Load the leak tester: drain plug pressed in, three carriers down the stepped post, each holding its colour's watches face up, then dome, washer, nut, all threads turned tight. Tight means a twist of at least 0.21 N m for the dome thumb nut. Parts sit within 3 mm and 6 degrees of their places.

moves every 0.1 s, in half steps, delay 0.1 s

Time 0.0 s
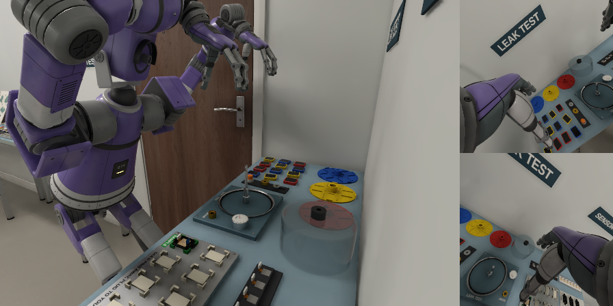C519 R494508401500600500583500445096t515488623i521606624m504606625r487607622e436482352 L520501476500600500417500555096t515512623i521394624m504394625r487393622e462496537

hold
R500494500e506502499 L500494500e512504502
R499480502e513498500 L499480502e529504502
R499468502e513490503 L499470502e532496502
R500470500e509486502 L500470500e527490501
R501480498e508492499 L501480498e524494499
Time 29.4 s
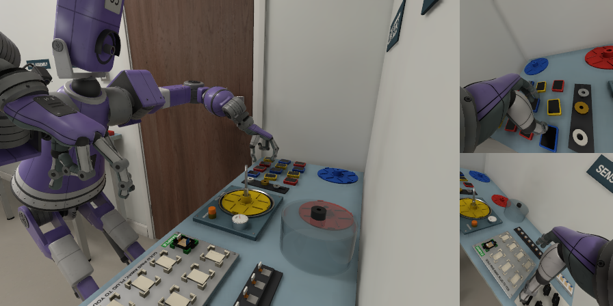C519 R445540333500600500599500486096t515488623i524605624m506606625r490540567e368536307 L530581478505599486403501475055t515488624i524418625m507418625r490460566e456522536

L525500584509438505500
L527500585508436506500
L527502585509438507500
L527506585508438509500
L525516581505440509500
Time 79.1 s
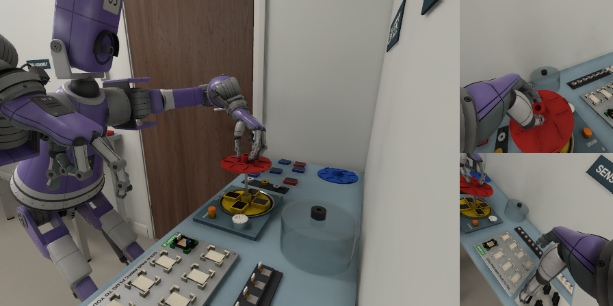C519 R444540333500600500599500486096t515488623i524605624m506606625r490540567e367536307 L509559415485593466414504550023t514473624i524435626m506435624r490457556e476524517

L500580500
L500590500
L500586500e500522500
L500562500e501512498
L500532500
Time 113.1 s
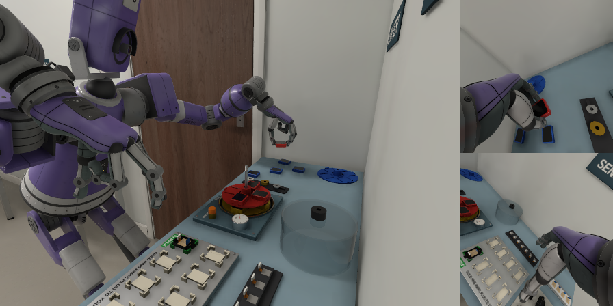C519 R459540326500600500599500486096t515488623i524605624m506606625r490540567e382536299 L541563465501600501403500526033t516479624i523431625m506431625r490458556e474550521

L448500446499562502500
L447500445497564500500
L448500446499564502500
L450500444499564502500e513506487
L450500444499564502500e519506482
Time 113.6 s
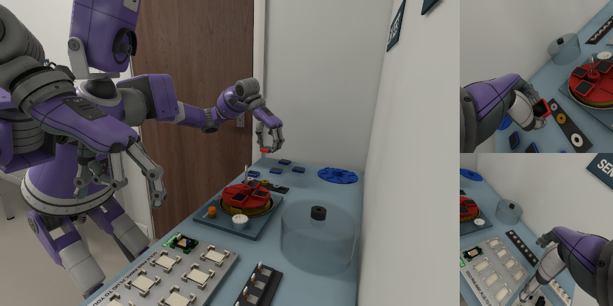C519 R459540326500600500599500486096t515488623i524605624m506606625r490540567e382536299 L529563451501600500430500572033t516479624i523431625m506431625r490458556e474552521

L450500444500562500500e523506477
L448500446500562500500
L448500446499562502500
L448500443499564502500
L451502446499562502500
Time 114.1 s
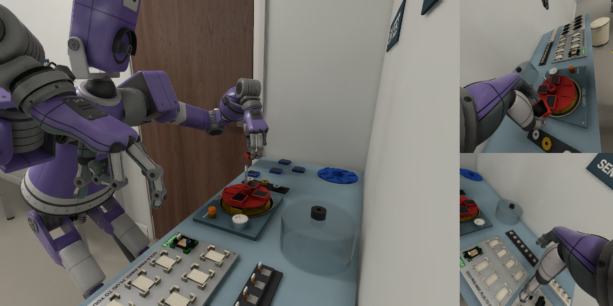C519 R459540326500600500599500486096t515488623i524605624m506606625r490540567e382536300 L513563435501600500490500599033t516479624i523431625m506431625r490458556e483555511

L451506446499562502500
L450524447500560500500
L458544453500552500500
L469562468500536500500
L484570482500520500500
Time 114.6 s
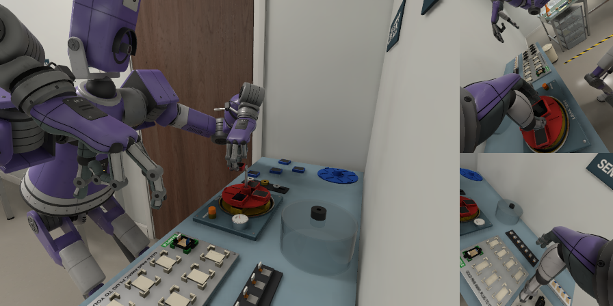C519 R459540326500600500599500486096t515488623i524605624m506606625r490540567e382536299 L500570421500600499543500590033t516479624i523431625m506431625r490458556e488563497

L492556494
L498530499
L502512501
hold
L500500500
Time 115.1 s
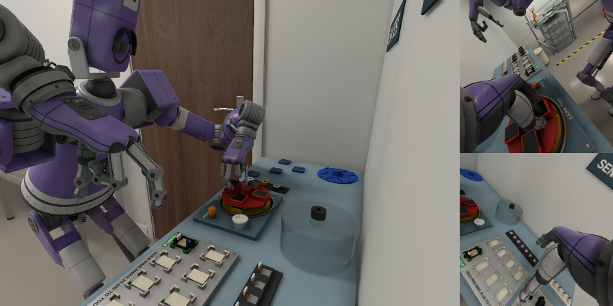C519 R459540326500600500599500486096t515488623i524605624m506606625r490540567e382536300 L499580419500600499548500588033t516479624i523431625m506431625r490458556e486566498

hold
hold
L498506499502504501500
L497510498502506501500
L498512499502504501500
L500512500t500485497m500510497r500499500
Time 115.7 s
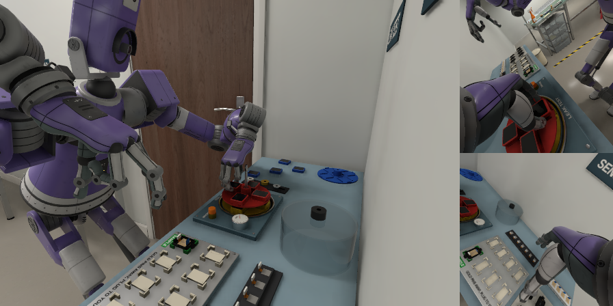C519 R459540326500600500599500486096t515488623i524605624m506606625r490540567e382536300 L499582419500600500550500586033t516479624i523431625m506431625r490458556e486567497

L500508500
L500506500
hold
hold
L501500498500500500500
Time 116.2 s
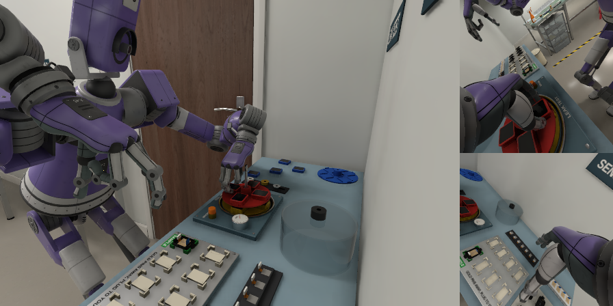C519 R459540326500600500599500486096t515488623i524605624m506606625r490540567e382536300 L499583419500600500550500586033t515479624i523431625m507432625r490457556e485567497

hold
L498500499
L497500500
L499500502
L500500503
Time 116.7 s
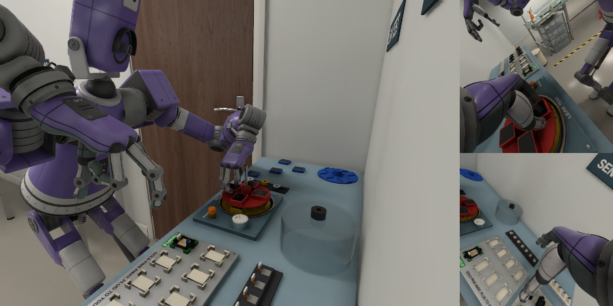C519 R459540326500600500599500486096t515488623i524605624m506606625r490540567e382536300 L498583419500600500550500586033t515479624i523431625m507432625r490457556e485567497

L503500502
L503500500
hold
hold
hold
hold
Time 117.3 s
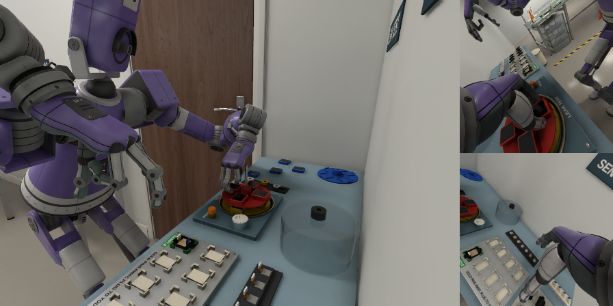C519 R459540326500600500599500486096t515488623i524605624m506606625r490540567e382536300 L499583419500600500550500586033t515479624i523431625m507432625r490457556e485567497

hold
L500500500t500492499i500503500m500505499
L500498500t500499500i500501500m500501500
Lt500501500i500499500m500499500
L500498500t500501500i500498500m500498500
L500490500t500501500i500497500m500498500
L500476500t500502500i500497500m500497500
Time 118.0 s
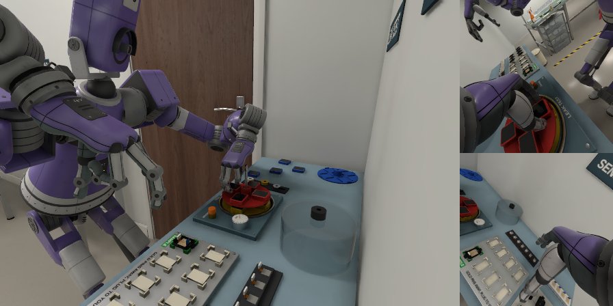C519 R459540326500600500599500486096t515488623i524605624m506606625r490540567e382536300 L499582419500600500550500586038t515482625i524429625m507429626r490457556e486567497

L500448500t500505500i500494500m500492500r500502504
L502422501t500503500r500501505
L511416506500492500500i500496500r500501505e530458491
L530422514500482500500r500501505e525446510
L560446530500464500500r500501505
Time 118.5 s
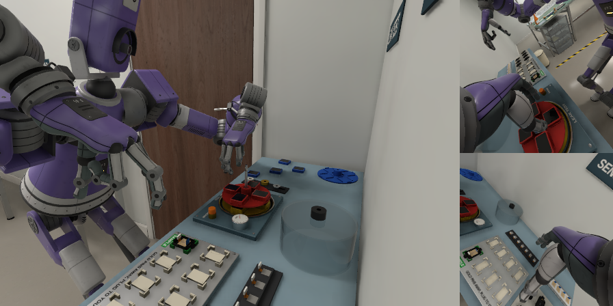C519 R459540326500600500599500486096t515488623i524605624m506606625r490540567e382536299 L502563421500600500545500590048t515485625i524422625m507421626r490459562e493557495

L589472543499446502500r500501504
L605490551499438502500t500499500
L610498555500436500500
L610500555501434498500
L610500555501434498500
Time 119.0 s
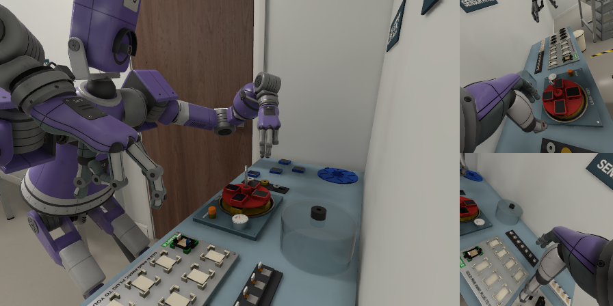C519 R459540326500600500599500486096t515488623i524605624m506606625r490540567e382536299 L530559434499600500488500599048t515485625i524422625m507421626r490460566e490550505

L611502553501434498500
L611502553501434498500e505496494
L613502554501432498500
L613504554502432497500
L613514554502432497500
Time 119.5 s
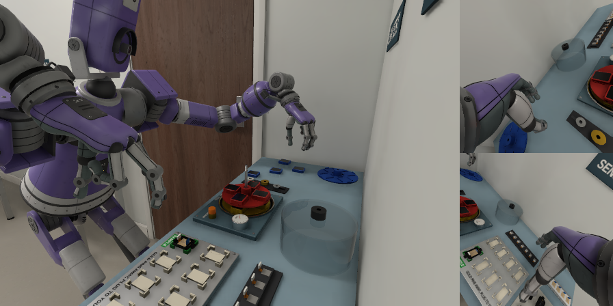C519 R459540326500600500599500486096t515488623i524605624m506606625r490540567e382536299 L560559450499600499432500573048t515485625i524422625m507421626r490460566e492547503

L613528554501432498500
L614556553501432498500
L612580551502434497500
L603588547502438497500
L593584544502442497500
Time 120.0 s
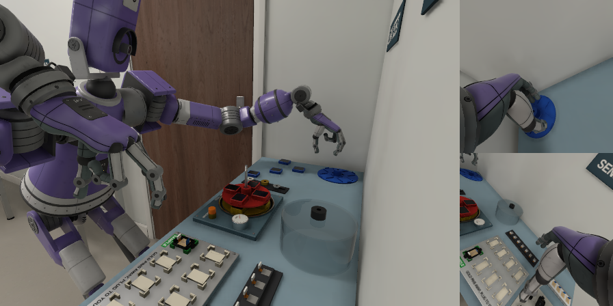C519 R459540326500600500599500486096t515488623i524605624m506606625r490540567e382536299 L590575464498600499402499520048t515485625i524422625m507421626r490460566e499547490

L569564532502458497500
L546542519502474497500
L524520509502486497500
L509508502
hold
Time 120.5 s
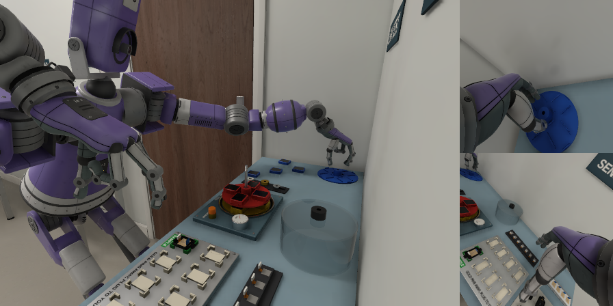C519 R459540326500600500599500486096t515488623i524605624m506606625r490540567e382536300 L601584470500600499400500496048t515485625i524422625m507421626r490460566e503544479

hold
hold
L500518500t500499500i500501500m499502500
L500534500t500495500i500505500m499506500
L500538500502500501500
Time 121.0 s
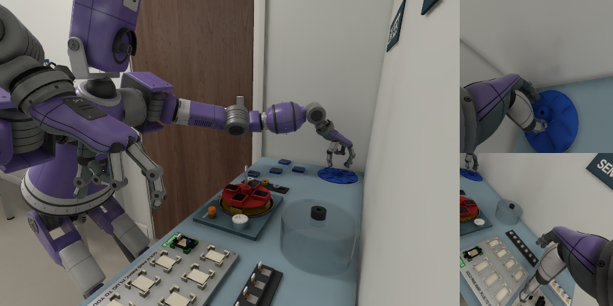C519 R459540326500600500599500486096t515488623i524605624m506606625r490540567e382536299 L601588470500600500400500497044t515483625i524424625m506424626r490460566e503546479

L500532500t500495500i500505500m500506500
L500518497t500495500i500505500m500506500
Lt500495500i500505500m500506500
L500500500t500495500i500505500m500506500
Lt500495500i500505500m500506500
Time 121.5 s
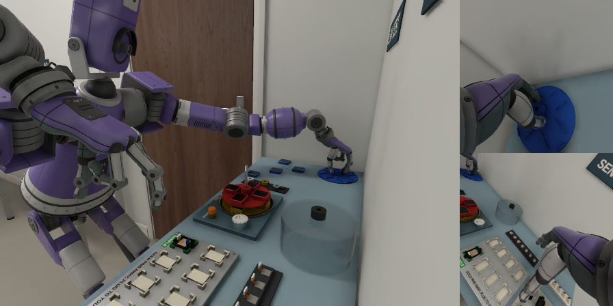C519 R459540326500600500599500486096t515488623i524605624m506606625r490540567e382536300 L601592470500600500400500496028t515475625i524432625m506433626r490460566e503547478

Lt500495499i500505500m500506499
Lt500499499i500505500m500501499
Lt500495499i500502500m500503499
Lt501487497i499503498m500506497r500500498
L498492499t501484496i499504498m500507497r500500497
L495478496r500500497
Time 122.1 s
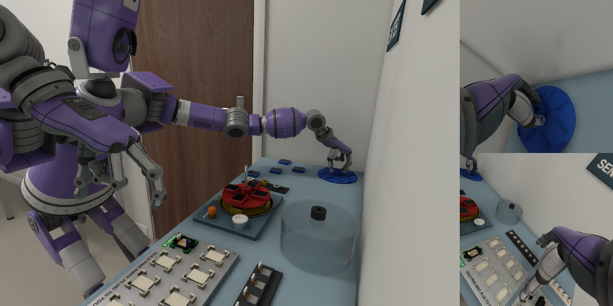C519 R459540326500600500599500486096t515488623i524605624m506606625r490540567e382536299 L601592469500600500400500497023t516473624i524435625m506436625r490460564e503547478

L477448487500506500500t500487497i499505499m500507498r500500497
L453424473500512500500i499506499r500500497
L424414457500516500500t500486496i499507498m500509497r500500497e473512568
L404410444500520500500t501484496i499508498m499510496r500500497
L393408435499522502500t501482495r500499497
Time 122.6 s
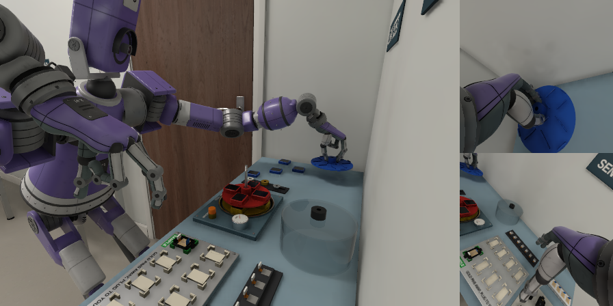C519 R459540326500600500599500486096t515488623i524605624m506606625r490540567e382536300 L585573460501600501400501508022t516473624i524435625m506436626r490460559e497550492

L390410433499524502500
L389428434499526502500m500510496r500499498
L390450435499524504500
L389472434499524504500
L389490434500524503500r500499499e493508509
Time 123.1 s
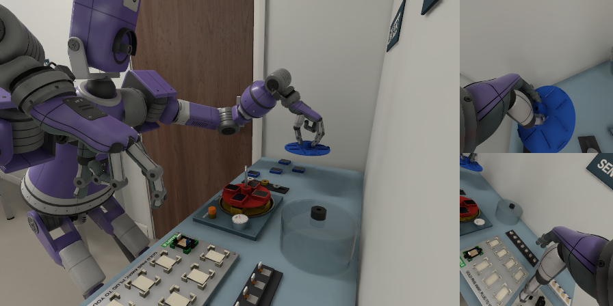C519 R459540326500600500599500486096t515488623i524605624m506606625r490540567e382536299 L555556442501600501405501530022t516472624i524435625m506436626r490458556e494550499

L390498435499524502500e495508503
L389500434499524502500
L390500433499524502500e506500489
L391500431500526503500e512482492
L393498435500524503500e517478485
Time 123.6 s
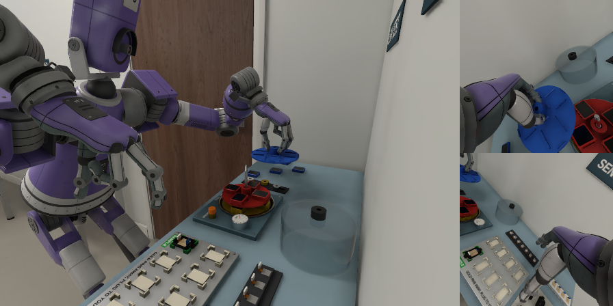C519 R459540326500600500599500486096t515488623i524605624m506606625r490540567e382536299 L526556424501600501414501551022t516472624i524435625m506436626r490457556e494550498

L399498440499522502500e519478479
L425500456499516502500e516484480
L457502473500510503500
L482502488
L495500496499502502500
